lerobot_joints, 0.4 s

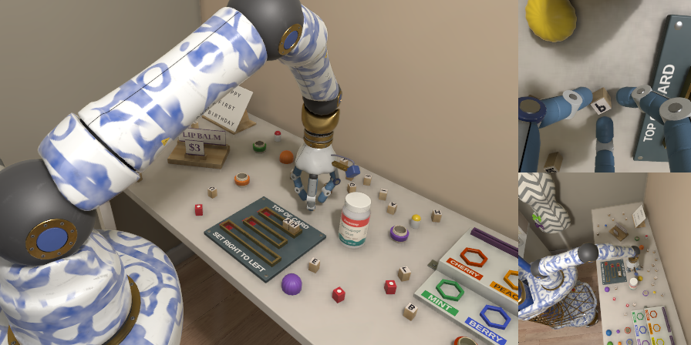R joints 30 58 22 81 -26 46 -131, 585 -149 764, 0 0 -100, -68 74 0, 27, tips 0 -22 147, 18 11 147, -18 11 147. Torso joints 507. Base. Camera -165 -361 1361, 75 34 -56, 42 -91 0
{"j1.pos": 29.9, "j2.pos": 58.0, "j3.pos": 22.3, "j4.pos": 81.3, "j5.pos": -26.4, "j6.pos": 46.1, "j7.pos": -131.2, "grip.pos": 19, "thumb_x.pos": 0.0, "thumb_y.pos": -21.9, "thumb_z.pos": 146.9, "index_x.pos": 18.5, "index_y.pos": 10.5, "index_z.pos": 146.9, "middle_x.pos": -18.4, "middle_y.pos": 10.7, "middle_z.pos": 146.5, "t1.pos": 506.6, "forward.pos": 0.0, "left.pos": 0.0, "turn_left.pos": 0.0}

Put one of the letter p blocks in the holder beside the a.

{"j1.pos": 29.7, "j2.pos": 59.0, "j3.pos": 21.9, "j4.pos": 81.1, "j5.pos": -26.8, "j6.pos": 45.1, "j7.pos": -131.0, "grip.pos": 19, "thumb_x.pos": 0.0, "thumb_y.pos": -22.5, "thumb_z.pos": 146.9, "index_x.pos": 18.4, "index_y.pos": 10.4, "index_z.pos": 146.9, "middle_x.pos": -18.7, "middle_y.pos": 10.8, "middle_z.pos": 146.6, "t1.pos": 506.6, "forward.pos": 0.0, "left.pos": 0.0, "turn_left.pos": 0.0}
